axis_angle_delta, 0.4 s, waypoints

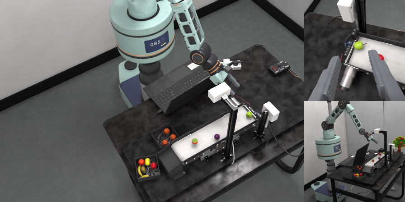R 697 99 226, 67 36 -64, 48 -88 1, 40. Camera 1394 -576 1460, -55 22 -80, 49 87 -10

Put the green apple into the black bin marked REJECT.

position: 4.2 3.0 -3.4; rotation: -0.07 0.40 -0.92 2.8
